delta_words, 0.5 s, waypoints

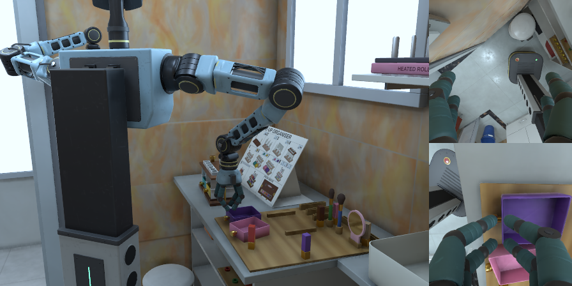R 46 493 1236, 0 100 0, 96 0 29, 7, tips 18 -12 131, 19 12 131, -19 12 131, -19 -12 131. L -496 117 1588, 0 100 0, 93 0 -36, 112, tips 19 66 131, 19 -66 131, -19 -66 131, -19 66 131. Base. Camera 568, 0 21 98, 100 1 0

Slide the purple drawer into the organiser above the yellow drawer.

R right 3 down 21 ccw 1 open 6t500497500i500503501m500503500r500497500 L near 1 tipaway 0 B500500500
